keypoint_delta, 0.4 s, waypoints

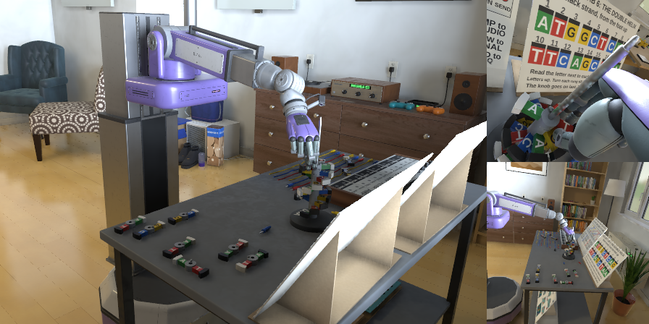R 184 353 1082, 11 99 -4, 16 -5 -99, 11, tips 15 33 122, 23 59 122, 7 59 123, -8 29 65, -17 31 57. Base. Camera 525, 1 31 95, 100 -3 0

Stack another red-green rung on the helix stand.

R500496500498501510501500492t500495500i500507500m500506500r500500501l500500501 B500501500
